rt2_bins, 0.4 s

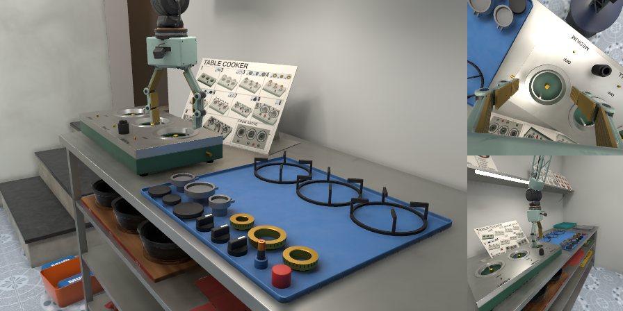R 772 -58 124, 1 0 -100, -44 90 -1, 140. Base. Camera 191 -1208 427, 54 79 -30, 83 -56 0

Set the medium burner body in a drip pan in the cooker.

0 100 66 137 129 130 166 151 128 128 128
